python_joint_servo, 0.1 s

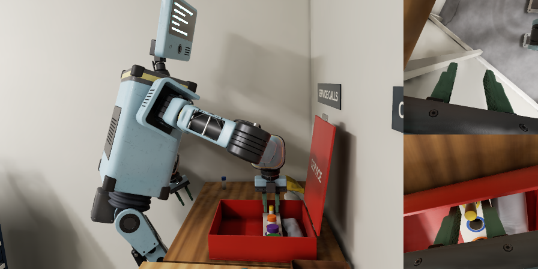R joints 76 70 -84 119 67 -73 -7, 367 -339 818, 1 1 -100, 86 -52 0, 30. L joints -17 32 -27 132 2 -60 -59, 202 182 707, 36 -21 -91, -91 13 -39, 39. Torso joints 462. Base. Camera -239 -1288 1285, 34 93 -16, 93 -36 -6
right.servo_j([1.320, 1.217, -1.461, 2.079, 1.169, -1.275, -0.118])
right.gripper.move(0.030)
left.servo_j([-0.305, 0.559, -0.466, 2.300, 0.030, -1.054, -1.028])
left.gripper.move(0.039)
torso.move(0.462)
base.move(0.000, 0.000, 0.000)

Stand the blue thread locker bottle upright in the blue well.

right.servo_j([1.323, 1.219, -1.459, 2.083, 1.172, -1.280, -0.118])
